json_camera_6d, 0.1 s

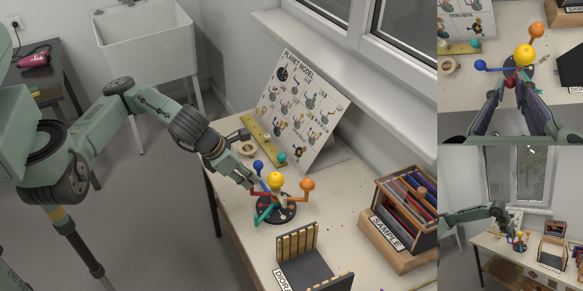R 76 81 916, 57 51 65, 28 62 -73, 20. Base. Camera 801, -11 -74 -66
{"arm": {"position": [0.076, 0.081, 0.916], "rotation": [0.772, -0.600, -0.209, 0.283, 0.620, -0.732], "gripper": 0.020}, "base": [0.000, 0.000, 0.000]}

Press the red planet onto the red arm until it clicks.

{"arm": {"position": [0.077, 0.088, 0.923], "rotation": [0.772, -0.600, -0.210, 0.282, 0.619, -0.733], "gripper": 0.011}, "base": [0.000, 0.000, 0.000]}
